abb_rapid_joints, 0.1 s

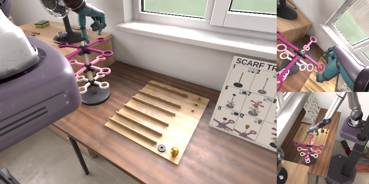R joints -31 27 14 129 59 -24 -44, 387 260 339, 5 -3 -100, 93 37 4, 42, tips 15 7 120, 15 85 119, 6 43 74, -10 40 66, -22 39 60. Torso joints 892. Base. Camera 51 -325 563, 55 57 -61, 70 -71 -3
MoveAbsJ [-31.3,26.9,14.1,129.4,59.1,-24.4,-44.5], vmax, fine, tool0;
g_MoveTo 42.0;
Set_thumb [15.1,6.9,120.5];
Set_index [15.0,84.5,119.2];
Set_middle [6.0,43.3,74.3];
Set_ring [-9.8,40.3,65.9];
Set_little [-21.5,39.3,59.6];
Set_torso [892.1];
Set_base [0.0,0.0,0.0];

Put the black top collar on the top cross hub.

MoveAbsJ [-22.5,23.7,12.9,136.2,46.9,-23.2,-40.7], vmax, fine, tool0;
g_MoveTo 28.3;
Set_thumb [16.1,16.9,106.5];
Set_index [16.0,74.5,107.2];
Set_middle [6.0,43.1,74.0];
Set_ring [-9.9,40.3,66.1];
Set_little [-20.8,39.1,59.2];
Set_base [0.0,0.1,0.0];
